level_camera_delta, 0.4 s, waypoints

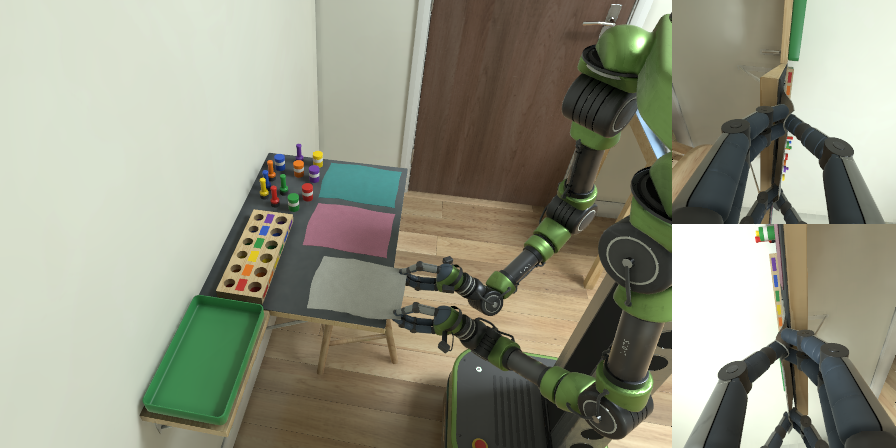R 191 1037 893, -98 5 19, 5 100 -1, 0, tips 0 -4 146, 12 5 148, -12 4 147. L 164 1037 755, -98 5 19, -4 -100 1, 0, tips 0 7 146, 12 -4 148, -12 -4 147. Base. Camera 1045, 0 69 72, 100 0 0

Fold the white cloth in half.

R519464497496500478500t500530479i500473485m500474485 L519463495496500478500t500468479i500526484m500523486
